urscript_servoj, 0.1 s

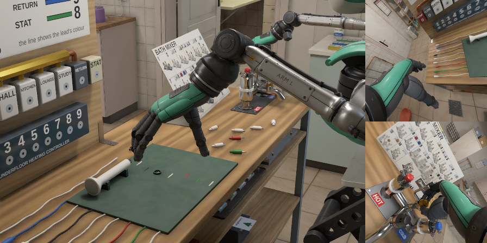R joints 103 81 -100 71 109 -46 -43, 552 -576 158, 18 -18 -97, 92 37 10, 19, tips 15 31 123, 23 64 124, 6 65 125, -10 41 64, -21 39 58. L joints 101 122 -70 130 82 -81 37, 312 492 274, 1 0 -100, -88 -47 -1, 96, tips 15 12 123, 21 -106 124, 4 -106 125, -13 -107 122, -28 -104 102. Torso joints 276. Base. Camera -101 1195 648, 45 -81 -36, -88 -48 0
servoj([1.7938, 1.4185, -1.7417, 1.2392, 1.8959, -0.8042, -0.7554]) # right
rq_move(206) # right
set_thumb([0.015, 0.031, 0.123]) # right
set_index([0.023, 0.064, 0.124]) # right
set_middle([0.006, 0.065, 0.125]) # right
set_ring([-0.010, 0.041, 0.064]) # right
set_little([-0.021, 0.039, 0.058]) # right
servoj([1.7572, 2.1213, -1.2136, 2.2669, 1.4296, -1.4083, 0.6381]) # left
rq_move(0) # left
set_thumb([0.015, 0.012, 0.123]) # left
set_index([0.021, -0.106, 0.124]) # left
set_middle([0.004, -0.106, 0.125]) # left
set_ring([-0.013, -0.107, 0.122]) # left
set_little([-0.028, -0.104, 0.102]) # left
set_torso([0.276])
set_base([0.000, 0.000, 0.0000])

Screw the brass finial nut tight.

servoj([1.8206, 1.4416, -1.7621, 1.3567, 1.6137, -0.7652, -0.3684]) # right
rq_move(251) # right
set_thumb([0.019, 0.064, 0.107]) # right
set_index([0.022, 0.049, 0.119]) # right
set_middle([0.005, 0.046, 0.117]) # right
set_ring([-0.010, 0.041, 0.061]) # right
set_little([-0.020, 0.039, 0.056]) # right
servoj([1.7569, 2.1219, -1.2159, 2.2638, 1.4296, -1.4056, 0.6351]) # left
set_base([0.000, 0.000, 0.0001])
